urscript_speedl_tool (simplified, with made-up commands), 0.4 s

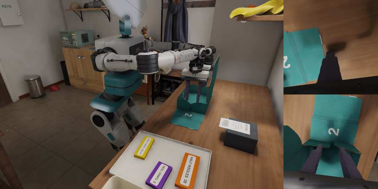R 270 438 818, 1 100 -1, -88 1 48, 47. L 471 507 1174, 0 100 0, 54 0 84, 0. Base. Camera 519, -1 44 90, 100 2 0

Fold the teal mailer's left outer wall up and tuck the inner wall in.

right: speedl(in_tool([0.000, 0.000, 0.000, 0.00, 0.00, 0.00]), a=5)
right: rq_move(158)
left: speedl(in_tool([-0.001, -0.019, -0.009, 0.11, -0.15, -0.01]), a=5)
left: rq_move(255)
set_base([0.000, 0.000, 0.000])
